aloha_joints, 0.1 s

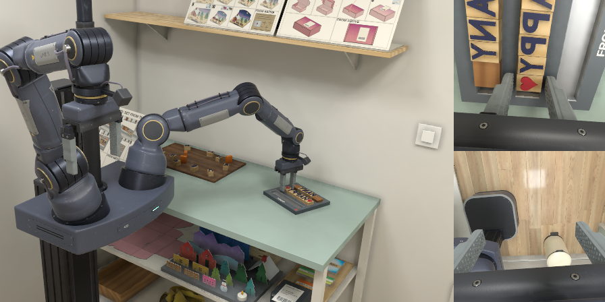R joints 12 6 3 65 -21 105 -15, 388 -402 501, 0 0 -100, 0 -100 0, 110. L joints 35 59 -44 60 32 55 -97, 382 658 31, 0 0 -100, -44 -90 0, 38. Torso joints 580. Base. Camera 1079 -1089 892, -46 81 -36, 86 51 5
[0.609, 1.036, -0.773, 1.050, 0.561, 0.953, -1.694, 0.34, 0.204, 0.105, 0.045, 1.131, -0.362, 1.831, -0.266, 1.00, 0.580, 0.000, 0.000, 0.000]

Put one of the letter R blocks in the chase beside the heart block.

[0.603, 1.020, -0.777, 1.055, 0.555, 0.963, -1.692, 0.40, 0.204, 0.105, 0.045, 1.131, -0.362, 1.831, -0.266, 1.00, 0.580, 0.000, 0.000, 0.000]
